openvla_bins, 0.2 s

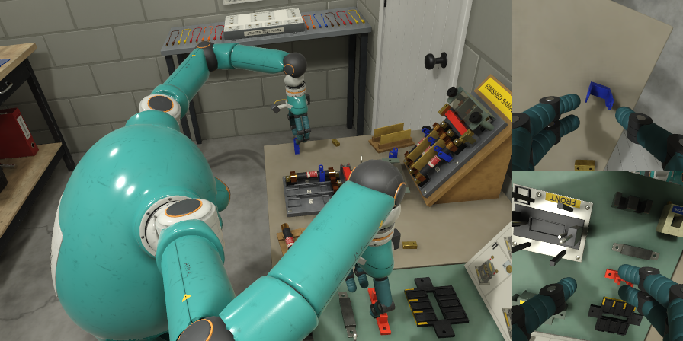R 184 209 699, 10 80 59, -29 -54 79, 40, tips 0 -29 145, 12 28 146, -12 28 147. L 134 -113 1335, 10 80 59, -31 -53 79, 34, tips 0 26 145, 12 -25 147, -12 -25 147. Base. Camera 772, -11 -80 -59

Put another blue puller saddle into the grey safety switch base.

128 128 128 128 128 128 81 128 128 128 128 128 128 128 128 128 129 135 133 128 128 128 70 128 128 128 128 128 128 128 128 128 128 128 128
